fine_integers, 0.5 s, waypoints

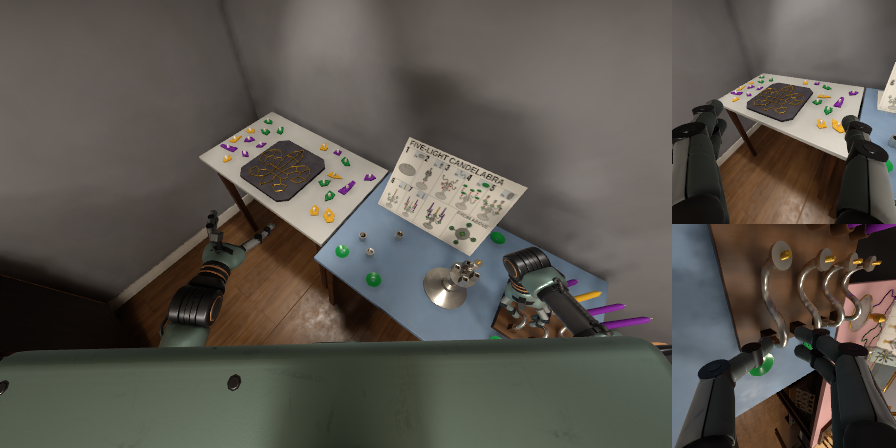R 234 -567 855, -38 -40 -83, -50 -66 55, 23, tips 0 -21 145, 12 19 147, -12 19 147. L 451 243 1062, 97 -8 -25, -12 -98 -17, 126, tips 0 75 145, 12 -74 147, -12 -74 147. Base. Camera 120 -3 1567, 54 -1 -84, -2 -100 0
23352,-56697,85508,24426,-8494,-3262,2287,0,-2079,14543,1151,1926,14669,-1152,1912,14693,45096,24263,106195,-24194,3131,-18894,12610,0,7510,14546,1152,-7406,14654,-1151,-7406,14654,0,0,0

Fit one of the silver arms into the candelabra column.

22704,-57369,84122,24417,-8406,-3171,2323,0,-2146,14536,1152,1961,14679,-1151,1947,14703,45160,24249,106168,-24195,3133,-18890,12610,0,7516,14543,1152,-7410,14652,-1151,-7410,14652,12,8,10
